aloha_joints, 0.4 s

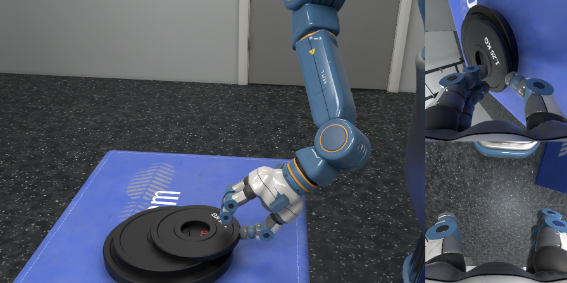R joints -9 50 5 108 -43 35 -39, 447 -56 699, 0 0 -100, 0 100 0, 115, tips 0 -72 116, 15 70 117, -15 70 117. L joints 34 96 -30 125 34 -73 55, 61 440 474, -7 73 -68, 7 -67 -74, 24, tips 0 25 117, 15 -21 117, -15 -22 118. Torso joints 28. Camera -691 357 973, 89 15 -42, 17 -99 -1
[0.588, 1.668, -0.522, 2.189, 0.586, -1.283, 0.955, 0.21, 0.000, 0.025, 0.117, 0.015, -0.021, 0.117, -0.015, -0.022, 0.118, -0.164, 0.871, 0.081, 1.880, -0.752, 0.612, -0.681, 1.00, 0.000, -0.072, 0.116, 0.015, 0.070, 0.117, -0.015, 0.070, 0.117, 0.028]

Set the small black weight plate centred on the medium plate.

[0.628, 1.628, -0.597, 2.149, 0.508, -1.229, 0.951, 0.17, 0.000, 0.020, 0.116, 0.015, -0.021, 0.117, -0.015, -0.022, 0.118, -0.165, 0.871, 0.081, 1.879, -0.752, 0.612, -0.681, 1.00, 0.000, -0.072, 0.116, 0.015, 0.070, 0.117, -0.015, 0.070, 0.117, 0.028]
